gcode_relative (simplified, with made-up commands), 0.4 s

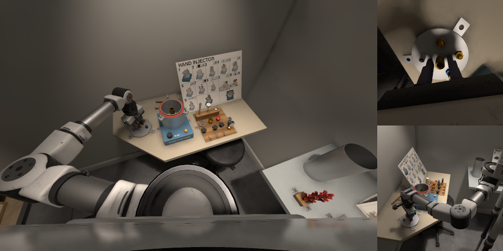R 666 277 27, 0 0 -100, 89 -46 0, 31. Base. Head -1 55. Camera 242 -1 623, 57 -1 -82, -2 -100 0

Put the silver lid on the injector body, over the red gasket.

G91 G1 X0.1 Y-0.1 Z-0.3 A0.0 B0.0 C0.0 S0.4
